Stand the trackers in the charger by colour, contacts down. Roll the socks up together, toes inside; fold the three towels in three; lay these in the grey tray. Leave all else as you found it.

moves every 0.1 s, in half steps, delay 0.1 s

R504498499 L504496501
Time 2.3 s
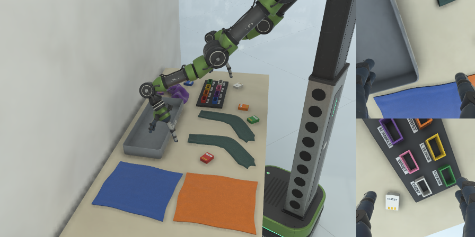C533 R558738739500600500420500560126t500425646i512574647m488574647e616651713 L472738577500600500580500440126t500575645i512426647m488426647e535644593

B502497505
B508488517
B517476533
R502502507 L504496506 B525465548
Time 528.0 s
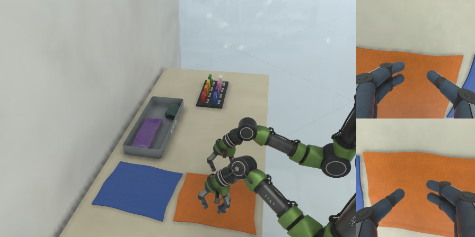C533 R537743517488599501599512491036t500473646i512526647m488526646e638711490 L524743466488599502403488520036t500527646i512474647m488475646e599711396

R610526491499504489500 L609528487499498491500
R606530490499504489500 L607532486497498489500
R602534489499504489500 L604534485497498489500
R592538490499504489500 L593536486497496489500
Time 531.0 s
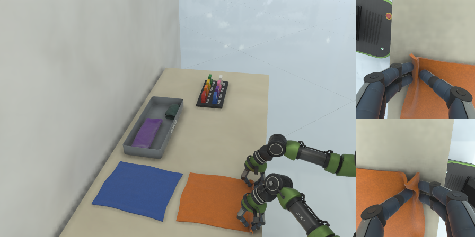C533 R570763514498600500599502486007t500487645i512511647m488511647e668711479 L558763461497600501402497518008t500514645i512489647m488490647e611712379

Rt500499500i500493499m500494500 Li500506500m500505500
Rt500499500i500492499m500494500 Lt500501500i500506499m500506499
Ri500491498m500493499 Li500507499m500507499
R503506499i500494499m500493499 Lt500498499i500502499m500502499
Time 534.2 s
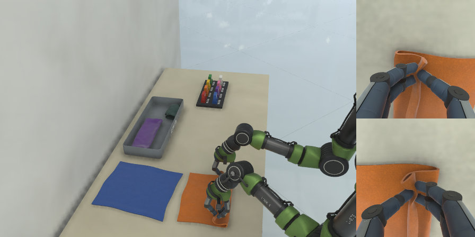C533 R539756522501600500599499490001t500488645i512507647m488504647e637710491 L527756469500600500402500519000t500511645i512495646m488495647e598710398

R494516500 L494516500
R497508501
R500504500 L500504500
hold
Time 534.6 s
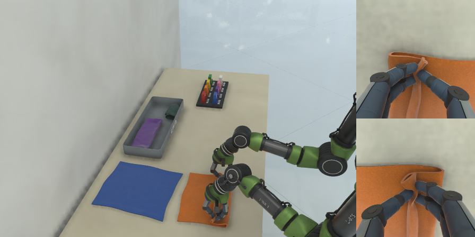C533 R537759522500600500599500490001t500488645i512507647m488504647e636710491 L526759470500600500402500519000t500511645i512495646m488495647e597710399

hold
hold
R508494496 L507494498
R514490496 L512490495
R519492493 L516492495
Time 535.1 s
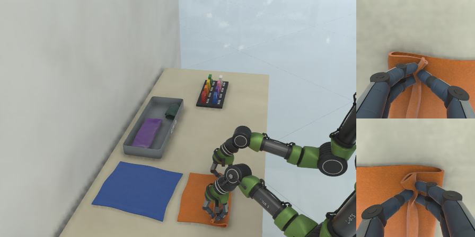C533 R538759522500600500599500490001t500488645i512507647m488504647e636710491 L526759470500600500402500519000t500511645i512495646m488495647e597710399

R521498494 L519498493
hold
hold
hold
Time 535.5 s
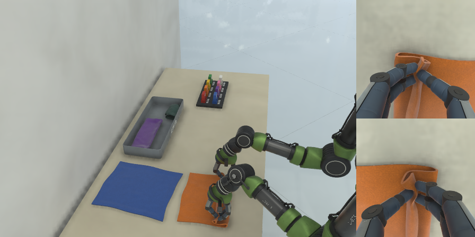C533 R541758521500600500599500490001t500488645i512507647m488504647e639711490 L528758469499600500402499519000t500511645i512495646m488495647e599710397

hold
Rt500514494 Lt500488495
R503500499t500508496i500495496m500497497 Lt500494497i500502498m500503498
Rt500495499i500508499m500511499 Lt500506500i500489500m500489500
Rt500487500i500517499m500520500 Lt500514501i500481500m500481500
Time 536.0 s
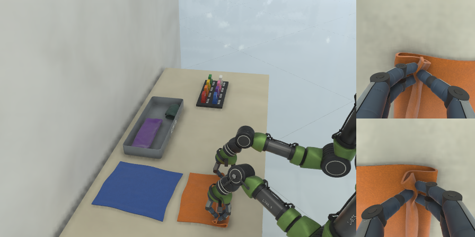C533 R541758521500600500599500490001t500488645i512507647m488504647e639711490 L528758469500600500402500519000t500511645i512495646m488495647e599710397

Rt500485501i500518500m500520500 Lt500516501i500480500m500480500
Ri500513500 Li500487500m500487500
Ri500505500m500506500 Lt500504500
Rt500499500 Lt500501500
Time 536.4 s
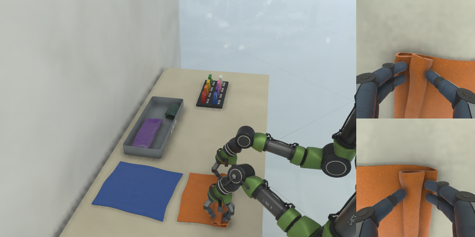C533 R541759521500600500599500490033t500474645i512524647m488524646e639711490 L528758469500600500402500519033t500526646i512476646m488476647e599710397

hold
R498498499 L498500499
R491500501499500502500 L493500502
R480500504501500504500 L480502504501500503500
R468502509500500506500 L468502507501500504500
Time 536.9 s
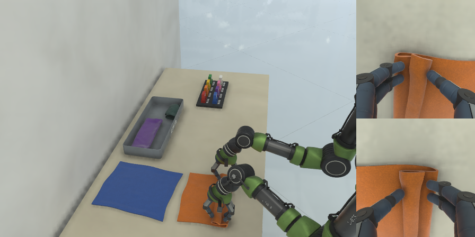C533 R540759521500600500599500490036t500473645i512526646m488526646e639711490 L528758469500600500402500519036t500527646i512474646m488474647e598710398

R455500511 L457502509502500507500
R448500513501500504500 L448500511
R444496511501502503500 L444498511
R441494513 L441496513
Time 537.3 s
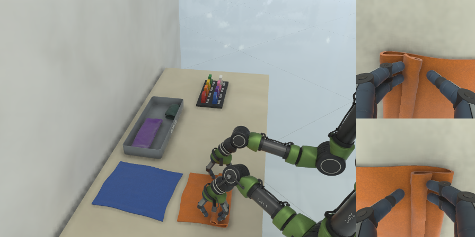C533 R534759523497600500599503490036t500473645i512526646m488526646e634710492 L522759471497600501402497519036t500527646i512474646m488474647e595709400

R441492513 L443492513
R443492515500504500500 L443492513500500500500
R443490513501504498500 L443488513499502497500
R443488513499504496500 L442488511499502496500
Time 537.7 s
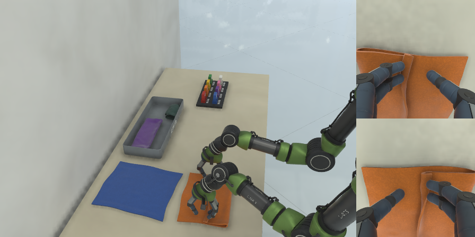C533 R524758526497600500599503488036t500473645i512526646m488526646e625707495 L512758473497600501402497519036t500527646i512474646m488474647e589707405

R443488513498502493500 L444490511499502491500
R446492512499502491500 L446494510499502491500
R450498511499502491500 L451498509499502491500
R457502509501502492500 L458502507498502493500
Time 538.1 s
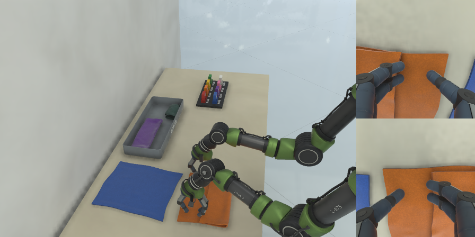C533 R514757528501600500599499487036t500473645i512526646m488526646e614702498 L502757475501600500402501520036t500527646i512474646m488474647e581703411

R466506508500500494500 L467504506500500494500
R475506505 L475506505499500496500
R484504503 L484506503
R491502503501500498500 L491504503
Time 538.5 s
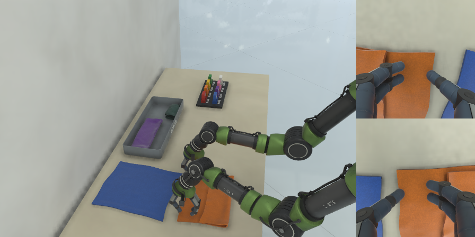C533 R508758530505600499599495486036t500473645i512526646m488526646e605697501 L496758476505600499402505521036t500527646i512474646m488474647e575700415

R496502501
hold
hold
L501498498
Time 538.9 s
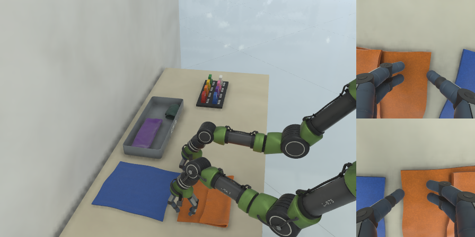C533 R506759530506600499599494486036t500473645i512526646m488526646e603696501 L495759477506600499402506521036t500527646i512474646m488474647e573699416

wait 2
R500502500 L501504498
R500508500 L501510498
R498516499 L498518499
R498522499 L498522499
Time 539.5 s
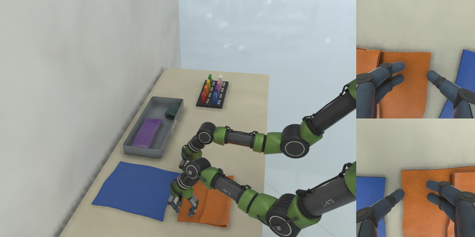C533 R506759530506600500599494486036t500473645i512526646m488526646e603695501 L494760477506600499402506521036t500527646i512474646m488474647e573699416

R500522500 L498522499
R500516500 L500516500
hold
L501502498500500500500
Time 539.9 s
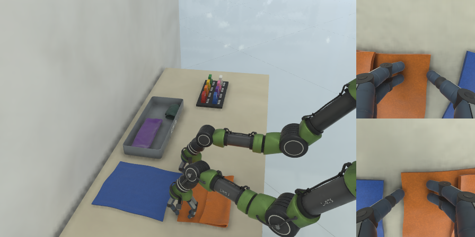C533 R506763530506600499599494486035t500473645i512526646m488526646e602695502 L494763477506600499402506521036t500527646i512474646m488474647e572698416

Li500501500m500501500
hold
Rm500499500 Li500501501
hold
R501502498t500504500i500495500m500495500 L503502499t500495500i500505500m500505500
R501504498 L503504499i500506500
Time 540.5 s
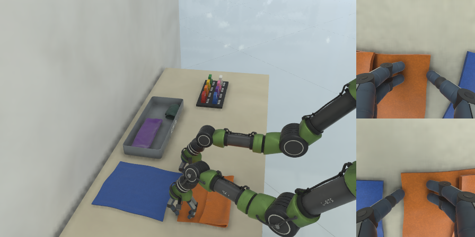C533 R506763530506600500599494486035t500474645i512526646m488526646e601695502 L494763477506600499402506521035t500526645i512474647m488474646e572698417

Rt500504500 L503506499t500495500m500505500
Rt500504500i500495500m500496500 Lt500495500i500505500m500505500
Rt500504500i500495500m500496500 Lt500495500i500505500m500505500
Rt500504500m500496500 Lt500495500i500505500m500505500
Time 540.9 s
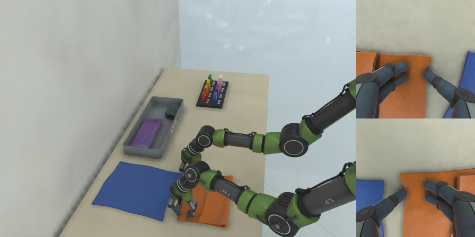C533 R506763530506600500599494486026t500478645i512521646m488521646e601694502 L494763477506600499402506521024t500521645i512479647m488479646e572698417

Rt500504500i500495500m500496500 Lt500495500i500505500m500505500
Rt500504500i500495500m500496500 Lt500495500i500505500m500505500
R502504501t500504500m500496500 Lt500495500i500505500
Rt500504500i500495500m500496500 Lt500495500i500504500m500504500
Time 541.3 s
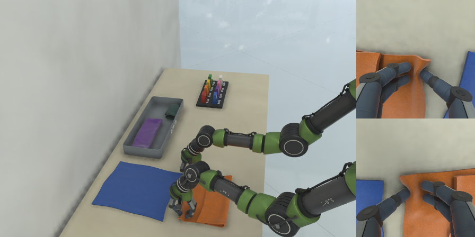C533 R506763530506600500599494486017t500483645i512516646m488517646e601694502 L494763477506600499402506521013t500515645i512484646m488484646e572698417

Rt500504500i500495500m500496500 Lt500495500i500504500m500504500
Rt500504500 Lt500495500i500504500m500504500
Rt500504500i500495500m500497500 Lt500495500m500504501
R501504498t500504500m500497501 Lt500494499i500504500m500505500
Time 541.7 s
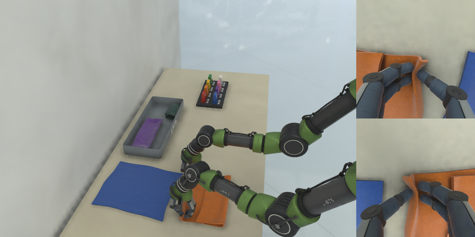C533 R506763530506600500599494486008t500488645i512512646m488513646e601694502 L494763477506600499402506521005t500510646i512488646m488488646e572698417

Rt500504500i500495500m500497501 L501506498t500493499i500504500m500501500
Rt500505500i500495500m500496500 Lt500498499i500505500
Rt500506500i500495500m500495500 Lt500497498i500501499m500502499
Rt500502500i500497500m500494500 Lt500492496i500505498m500507498
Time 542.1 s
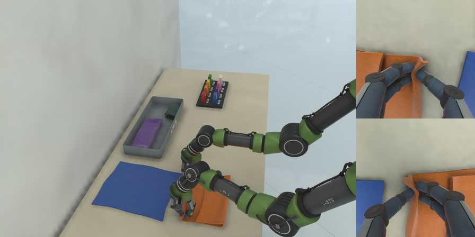C533 R506763530506600500599494486003t500490646i512509647m488511647e601694502 L494763477506600499402506521003t500509647i512489647m488487647e572698417

Rt500501499i500499499 Lt500487494i500508497m500510497
Rt500508497i500494498m500495498 Lt500484493i500511496m500513496
Rt500514494i500490496m500492496
Rt500518492i500487495m500489495 Lm500511496
hold
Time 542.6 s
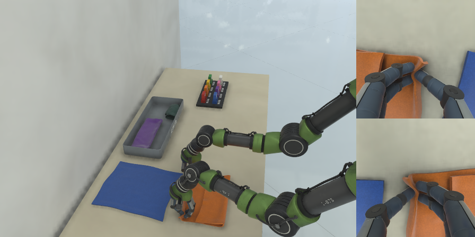C533 R505763530506600499599494486000t500491646i512508647m488509647e601694502 L494763477506600499402506521000t500506646i512490646m488490647e572698417

hold
R504502499 L503502497
R505494497500498500500 L503496497
R509480497499496502500 L508482496
R516466495499494502500 L514466494
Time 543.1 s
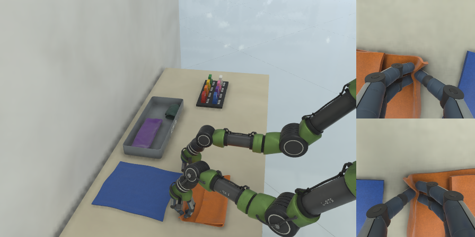C533 R506763530506600500599494487000t500492646i512508647m488509646e601694502 L494763477506600499402506521000t500506646i512490646m488490647e572698417

R525450493 L526452492501500503500
R535444490501496503500 L537444491
R544444489501498504500 L545444489501500504500
R553452486 L552450487501500504500
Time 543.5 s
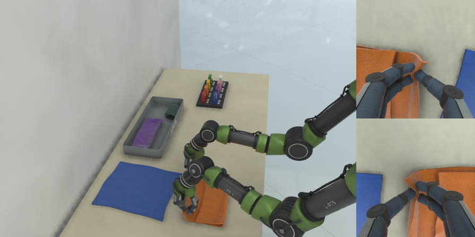C533 R509755529505600500599495489000t500492646i512508647m488508646e606698500 L498756476505600499402505521000t500505645i512491646m488491647e576700414

R559460485501500504500 L557460485501500504500
R564470483 L562470484501500504500
R567484482501500504500 L566484484501500504500
R569498482 L569498482501500504500
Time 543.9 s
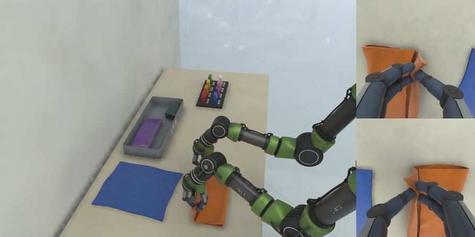C533 R519749527502600500599498489000t500492646i512508647m488508646e616703498 L507749474502600500402502521000t500505646i512491646m488491646e583704410

R566512484499500504500 L567512482
R562520484 L560520484
R552526487 L550526487
R544528489 L541526490
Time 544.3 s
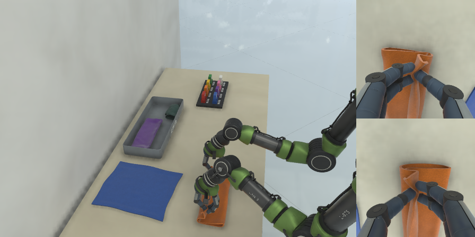C533 R528750524500600500599500489000t500492646i512508647m488508646e627708494 L516751472500600500402500521000t500506646i512491646m488491646e591708404

R532526491 L532526491
R523522493 L523522493
R516516495 L516516495
R511510497 L511510497
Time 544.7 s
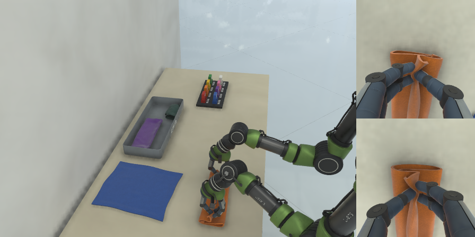C533 R534755523500600500599500489000t500493646i512508647m488508646e633709492 L522755470500600500402500521000t500505645i512491646m488491646e595709401

L507506498
hold
hold
hold
hold
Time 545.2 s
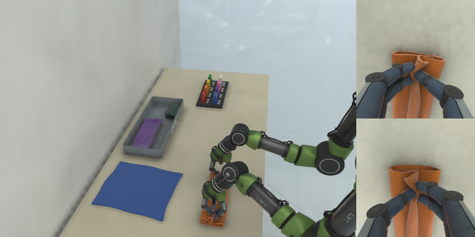C533 R535756523500600500599500489000t500493646i512508647m488508646e634710492 L523756470500600500402500521000t500505645i512491646m488491646e595710400

hold
R494494500 L496496501
R487490502 L489492501
R480492504 L484492503
R480496504 L482496503
R484500503 L487500502
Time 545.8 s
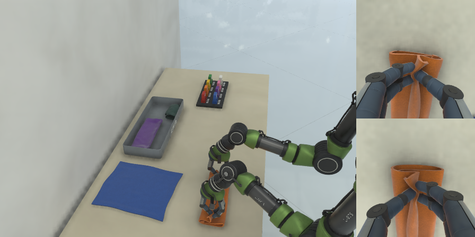C533 R533756523500600500599500489000t500493646i512508647m488508646e632709492 L521756470500600500402500521000t500505645i512491646m488491646e595709401

R491504501 L494502500
R498504499
hold
hold
